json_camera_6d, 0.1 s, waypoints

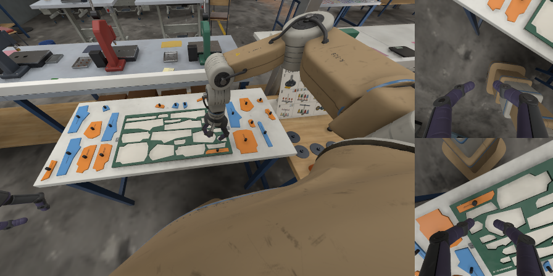R 33 -6 623, 0 55 83, -94 -27 18, 34, tips 0 -25 146, 0 25 146. L -469 203 369, 0 56 83, 78 -52 35, 33, tips 0 25 146, 0 -25 147. Base. Head -28 56. Camera 604, 0 -56 -83
{"right": {"position": [0.033, -0.006, 0.623], "rotation": [-0.327, 0.788, -0.522, -0.945, -0.270, 0.185], "gripper": 0.034, "thumb": [0.000, -0.025, 0.146], "index": [0.000, 0.025, 0.146]}, "left": {"position": [-0.469, 0.203, 0.369], "rotation": [-0.627, -0.649, 0.432, 0.779, -0.520, 0.350], "gripper": 0.033, "thumb": [0.000, 0.025, 0.146], "index": [0.000, -0.025, 0.147]}, "base": [0.000, 0.000, 0.000], "head": [-0.487, 0.978]}

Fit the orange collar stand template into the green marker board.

{"right": {"position": [0.033, -0.005, 0.623], "rotation": [-0.326, 0.788, -0.522, -0.945, -0.269, 0.185], "gripper": 0.034, "thumb": [0.000, -0.025, 0.146], "index": [0.000, 0.026, 0.146]}, "left": {"position": [-0.469, 0.204, 0.369], "rotation": [-0.627, -0.648, 0.433, 0.779, -0.520, 0.349], "gripper": 0.033, "thumb": [0.000, 0.025, 0.145], "index": [0.000, -0.025, 0.147]}, "base": [0.030, -0.004, 0.014], "head": [-0.486, 0.977]}
